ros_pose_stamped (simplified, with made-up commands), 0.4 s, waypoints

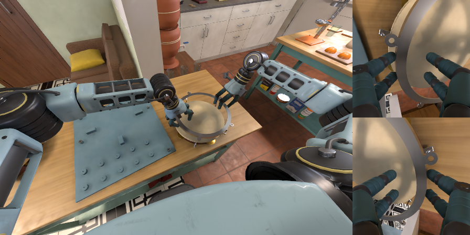R 435 -375 102, -3 34 -94, 9 -94 -34, 44, tips 18 -30 131, 19 30 131, -19 31 131, -19 -30 131. L 411 -149 103, 4 -33 -94, 10 -94 33, 44, tips 18 30 131, 19 -30 131, -19 -30 131, -19 30 131. Base. Head -18 54. Camera 122 -36 552, 55 -17 -82, -30 -95 -1
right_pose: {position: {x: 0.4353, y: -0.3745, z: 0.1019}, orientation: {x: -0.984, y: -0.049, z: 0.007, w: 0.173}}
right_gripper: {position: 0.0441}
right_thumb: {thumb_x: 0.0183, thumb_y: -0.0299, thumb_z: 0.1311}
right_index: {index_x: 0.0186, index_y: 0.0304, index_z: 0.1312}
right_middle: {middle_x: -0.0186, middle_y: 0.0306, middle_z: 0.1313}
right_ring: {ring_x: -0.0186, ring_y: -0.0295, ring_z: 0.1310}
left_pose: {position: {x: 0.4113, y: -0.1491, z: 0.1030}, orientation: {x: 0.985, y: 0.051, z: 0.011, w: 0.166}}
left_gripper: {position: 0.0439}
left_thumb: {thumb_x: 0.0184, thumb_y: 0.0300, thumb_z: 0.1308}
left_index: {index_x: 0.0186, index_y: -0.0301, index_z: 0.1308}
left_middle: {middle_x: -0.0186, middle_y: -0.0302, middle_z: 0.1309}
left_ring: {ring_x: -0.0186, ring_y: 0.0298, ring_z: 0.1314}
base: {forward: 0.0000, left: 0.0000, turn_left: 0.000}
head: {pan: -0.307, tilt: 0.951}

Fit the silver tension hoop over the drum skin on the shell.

right_pose: {position: {x: 0.4356, y: -0.3651, z: 0.1038}, orientation: {x: -0.983, y: -0.053, z: 0.009, w: 0.173}}
right_gripper: {position: 0.0285}
right_thumb: {thumb_x: 0.0183, thumb_y: -0.0294, thumb_z: 0.1305}
right_index: {index_x: 0.0186, index_y: 0.0214, index_z: 0.1292}
right_middle: {middle_x: -0.0186, middle_y: 0.0217, middle_z: 0.1302}
right_ring: {ring_x: -0.0186, ring_y: -0.0296, ring_z: 0.1306}
left_pose: {position: {x: 0.4125, y: -0.1448, z: 0.1039}, orientation: {x: 0.983, y: 0.052, z: 0.010, w: 0.174}}
left_gripper: {position: 0.0293}
left_thumb: {thumb_x: 0.0184, thumb_y: 0.0298, thumb_z: 0.1309}
left_index: {index_x: 0.0186, index_y: -0.0224, index_z: 0.1293}
left_middle: {middle_x: -0.0186, middle_y: -0.0226, middle_z: 0.1293}
left_ring: {ring_x: -0.0186, ring_y: 0.0300, ring_z: 0.1314}
base: {forward: -0.0006, left: 0.0018, turn_left: 0.002}
